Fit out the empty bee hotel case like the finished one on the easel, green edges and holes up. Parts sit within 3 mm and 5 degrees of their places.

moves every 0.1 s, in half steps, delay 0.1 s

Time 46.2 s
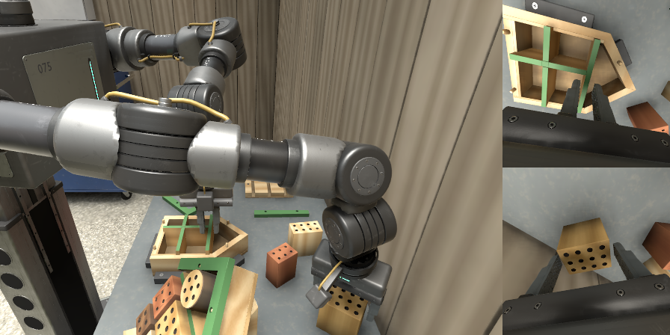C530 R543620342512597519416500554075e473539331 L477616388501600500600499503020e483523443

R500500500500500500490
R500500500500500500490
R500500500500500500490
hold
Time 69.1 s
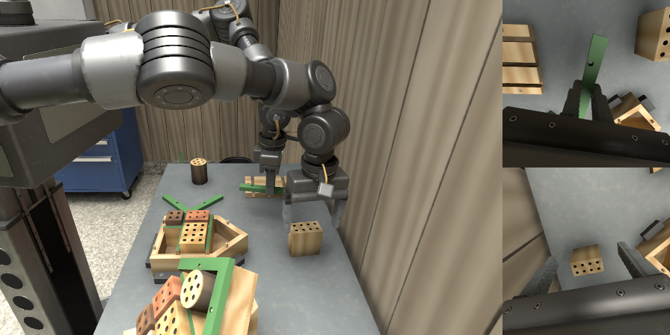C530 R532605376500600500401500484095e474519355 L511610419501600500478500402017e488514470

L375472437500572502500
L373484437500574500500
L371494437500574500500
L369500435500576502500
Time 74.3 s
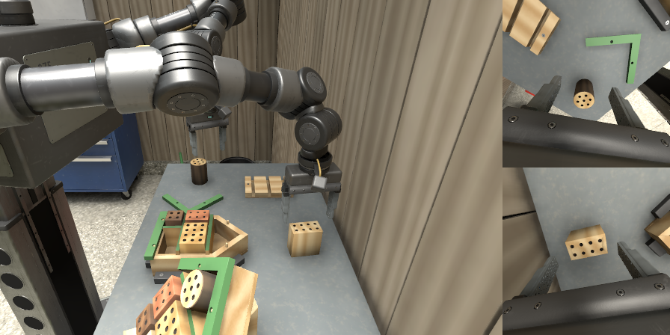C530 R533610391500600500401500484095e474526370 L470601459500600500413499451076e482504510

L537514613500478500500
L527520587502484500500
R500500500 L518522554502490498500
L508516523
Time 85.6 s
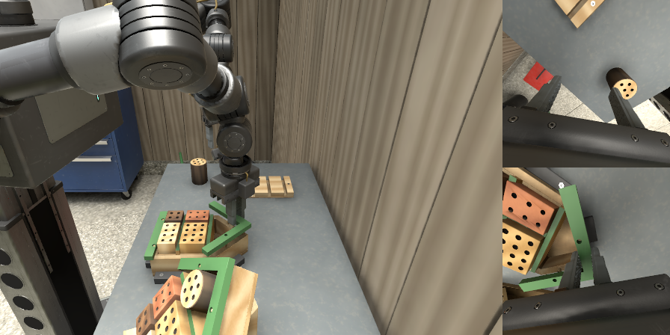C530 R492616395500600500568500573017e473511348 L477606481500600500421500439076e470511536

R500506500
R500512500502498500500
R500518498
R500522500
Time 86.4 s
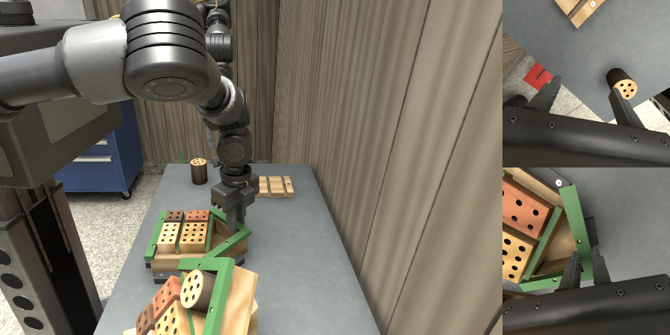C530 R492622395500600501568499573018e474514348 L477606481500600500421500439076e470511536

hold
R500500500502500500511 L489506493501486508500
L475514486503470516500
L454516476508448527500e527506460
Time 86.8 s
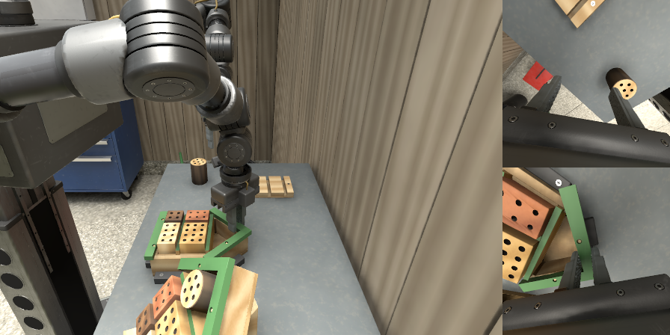C530 R492621395500600501568499573024e474515348 L476606481497600500424498435076e472512534

L441512467515430535500e534506451
L429502462523420540500e535504445
R498498500500500500540 L431494462527422540500e530508450
R498482500500500500540 L446498471523440532500e523512464
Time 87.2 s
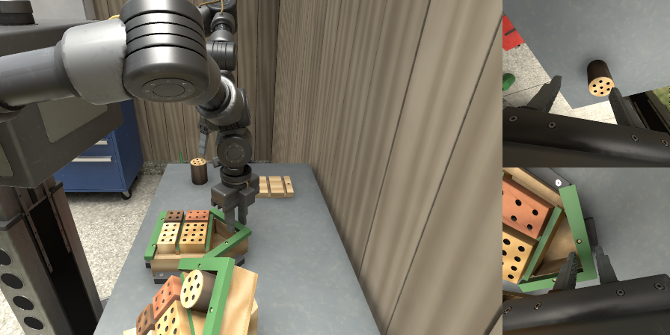C530 R492622395500600502568499573035e474515348 L464608474473596504463493407076e478513525

R496462496500500500528 L465510483516460521500
R485438483 L483514493509480511500
R473420464 L492506497
R453422438498502500500
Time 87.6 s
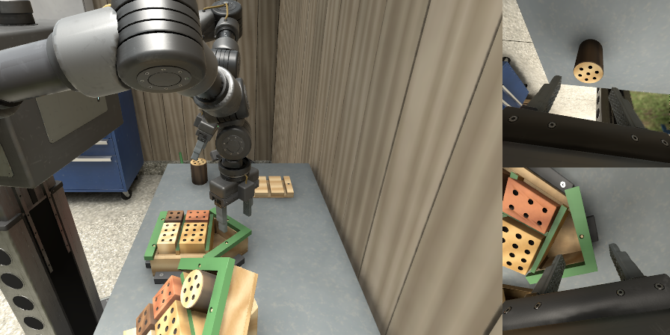C530 R490613393500600502568499573070e471506342 L458610471459591505487500401076e481516521

R439438419
R428458406
R426470401
R426476401e450468405
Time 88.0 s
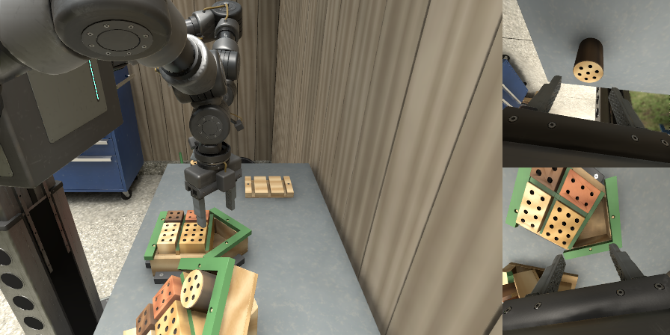C530 R480602380501600501568499573070e466498329 L458609471459591505487500401076e481516521

R426482401498500502500
R429498410
R440516423
R464532453
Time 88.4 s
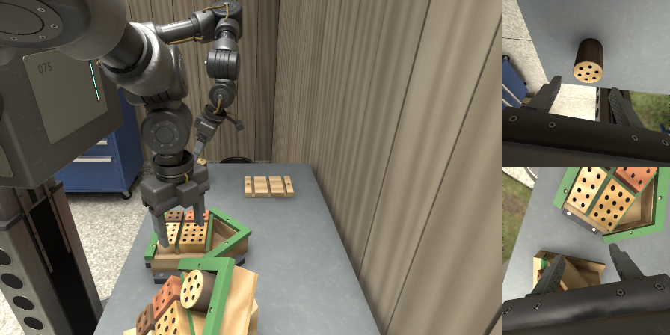C530 R466599361500600501568499573070e456494311 L458609471459591505487500401076e481516521

R486538481
R498528498e512530495
R502512502
hold
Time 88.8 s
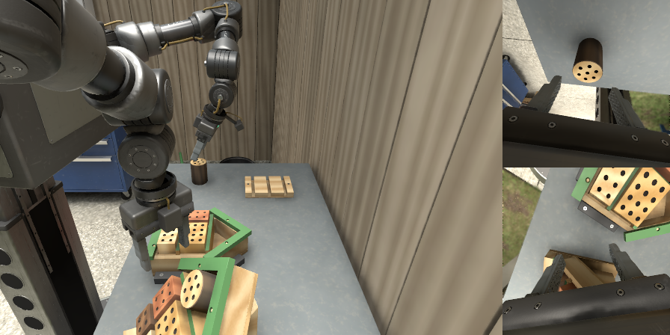C530 R462605355500600500568500573070e456500305 L458609471459591505487500401076e481516521

hold
hold
hold
hold
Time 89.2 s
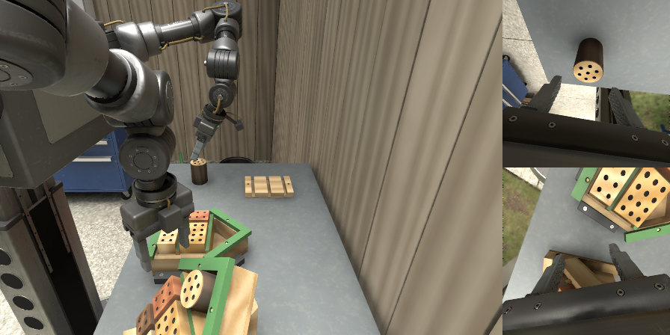C530 R462605355500600500568500573070e456500305 L458609471459591505487500401076e481516521

R502500502
hold
hold
hold
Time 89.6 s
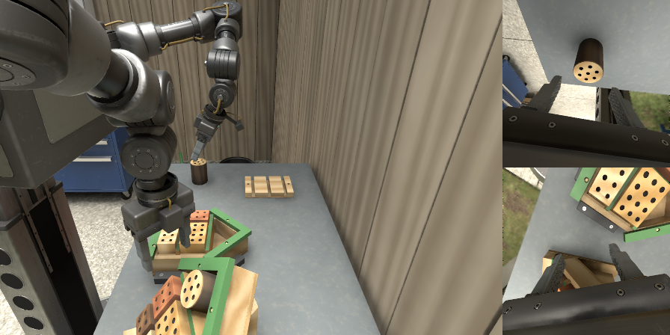C530 R462605355500600500568500573070e456500305 L458609471459591505487500401076e481516521

L500522500
L500542500
L500546500
L500534500
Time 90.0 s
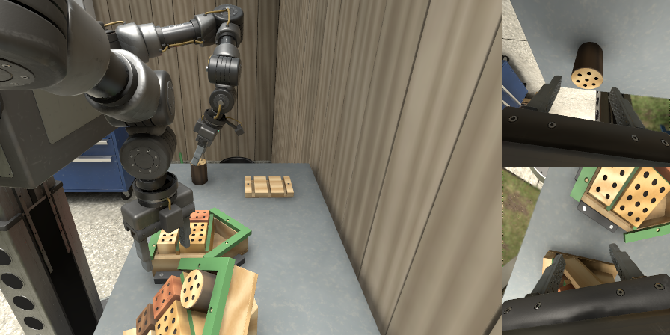C530 R462605355500600500568500573070e456500305 L458614471459591505487500401076e481519521

L500520502
L498512502500500498460
L498508500500500498460
L500504500500500500460
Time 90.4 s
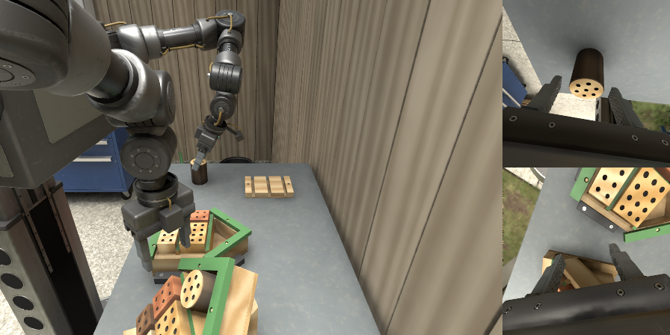C530 R462605355500600500568500573070e456500305 L458618471460591505487500401067e482523520

L502500500500500500460
L502500500500500500490
L500500500500500500490
L498500500500500500490
hold
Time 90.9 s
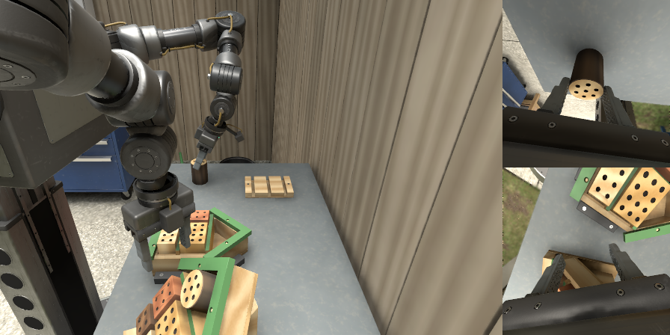C530 R462605355500600500568500573070e456500305 L458619471459591505487500401052e482524520

hold
hold
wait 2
L505486484500496500500
L511474465500490498500
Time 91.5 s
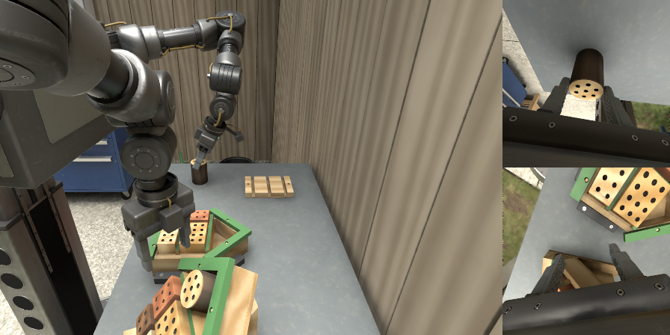C530 R462605355500600500568500573070e456500305 L458618470459591505488500401052e483523520

L522462430500482498500e514470457
L531458398500476498500
L540454377500472498500
L541456369500470498500
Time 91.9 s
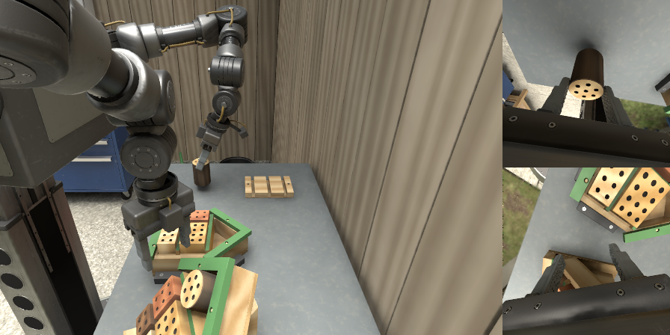C530 R462605355500600500568500573070e456500305 L463611456461592500500500400052e485519512

L541458371498470498500
L539458371498468498500
L539456371498468500500e509484416
L539456369498468500500e504480410
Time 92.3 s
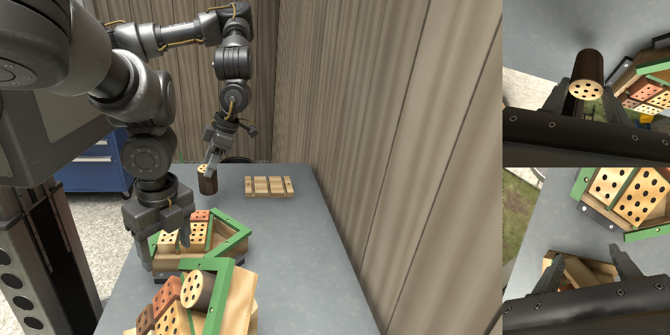C530 R462605355500600500568500573070e456500305 L471603431462592492521500402052e489516496

L543456367498468500500
L541460369498468500500
L541468371498470502500
L538482379498472502500
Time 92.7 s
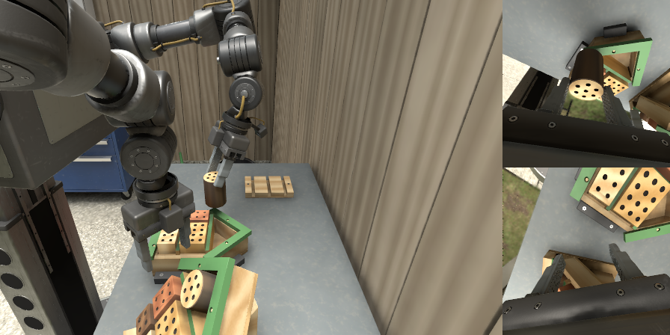C530 R462605355500600500568500573070e456500305 L479595405464592484541500409052e489513478

L529504412500478502500
L516524449500486500500
L508524481
L502512496498498500500
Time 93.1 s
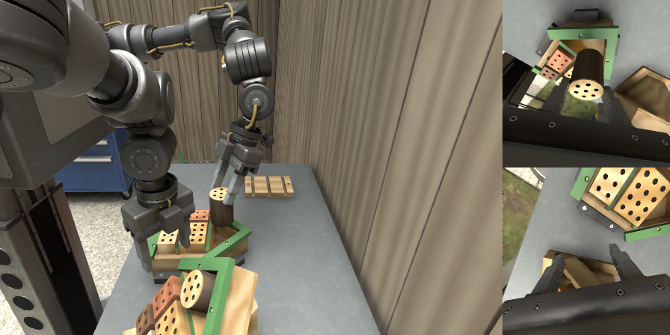C530 R462606355500600500568500573070e456500305 L484597389466591479553500415052e488517462

hold
hold
hold
L500514500
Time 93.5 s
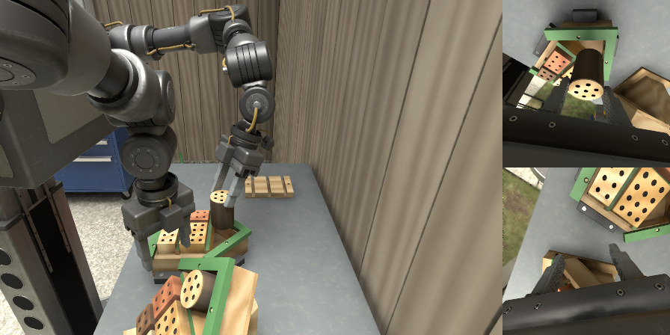C530 R462605355500600500568500573070e456500305 L484597389466591478553500415052e488517462

L500526500
L500534500
L500532500
L500540500
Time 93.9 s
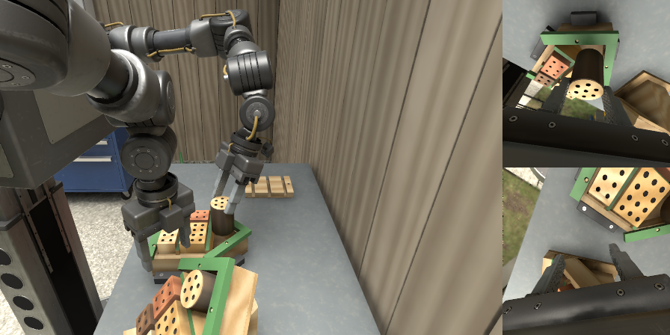C530 R462605355500600500568500573070e456500305 L485602389465591478553500415052e488520462

L498552500
L498562502
L500560502
L502544500
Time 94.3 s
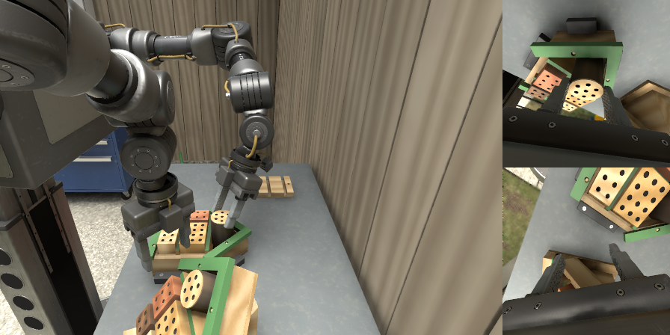C530 R462605355500600500568500573070e456500305 L484612389465591478553500415052e489527461

L500526500
L498510500
hold
hold
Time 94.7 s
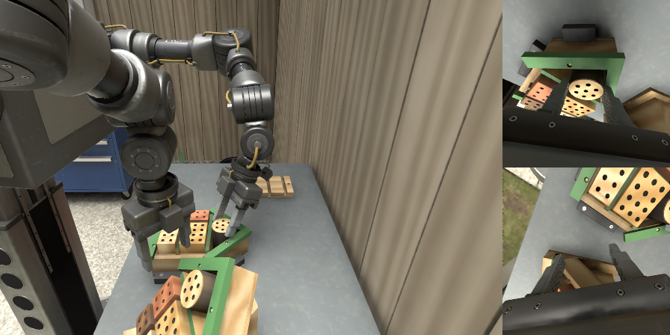C530 R462605355500600500568500573070e456500305 L484617389466591478553500415052e489531460

hold
L500502500500502500510
hold
hold
hold
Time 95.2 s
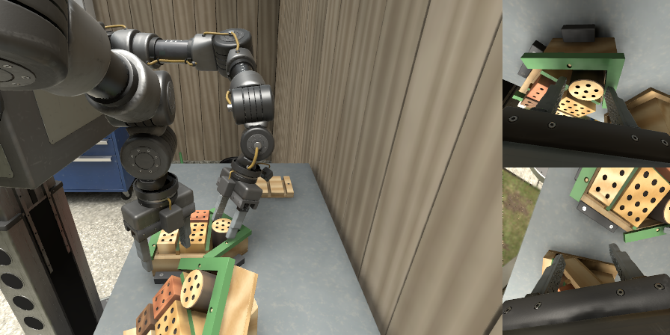C530 R462605355500600500568500573070e456500305 L485617389465591478552500415062e489531460

L500496502
L500484502e502482504
L500466500
L498436500
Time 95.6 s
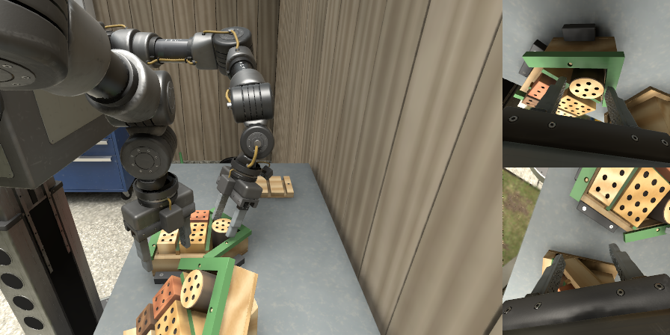C530 R462605355500600500568500573070e456500305 L485614389466591478553500415062e489528460

L498410500
L500396500
L500398500500500500538
L500418500
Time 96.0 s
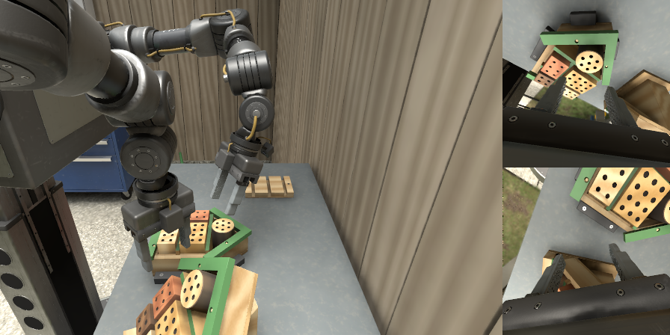C530 R462605355500600500568500573070e456500305 L484598389466591478553499415062e488520462

L500446500
L498474500
hold
hold
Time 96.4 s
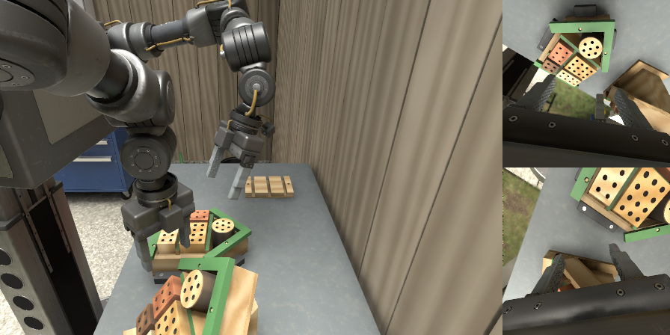C530 R462605355500600500568500573070e456500305 L484588389466591478553499415099e487512463

hold
hold
hold
L500500500
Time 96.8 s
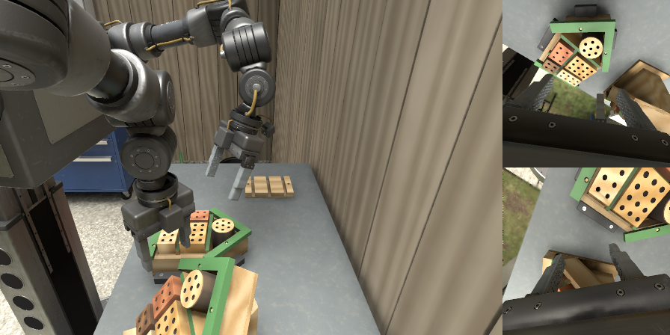C530 R462605355500600500568500573070e456500305 L484588389466591478553500415100e487512463

hold
hold
hold
hold
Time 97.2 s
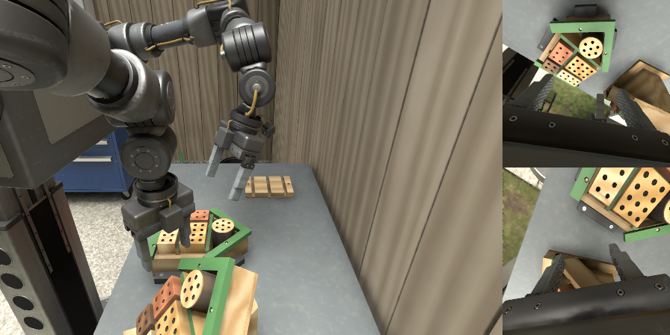C530 R462605355500600500568500573070e456500305 L484588389466591478553500415100e487512463

done
